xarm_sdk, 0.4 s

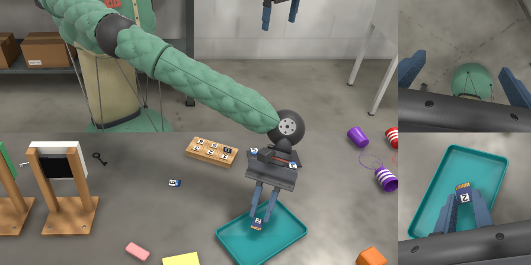R 1146 -161 46, 34 -60 -72, -87 -49 0, 23. L 751 264 280, 0 0 -100, 0 -100 0, 110. Camera 1447 -563 681, -62 46 -63, 59 81 1
right.set_servo_cartesian([1145.8, -160.9, 46.0, -179.8, -43.8, -60.5])
right.set_gripper_position(175)
left.set_servo_cartesian([750.8, 263.9, 279.6, -180.0, 0.1, 0.0])
left.set_gripper_position(850)

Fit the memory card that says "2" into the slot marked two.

right.set_servo_cartesian([1100.3, -155.0, 87.9, -180.4, -27.5, -59.9])
right.set_gripper_position(0)
left.set_servo_cartesian([749.4, 263.9, 280.6, -179.9, 0.0, 0.0])
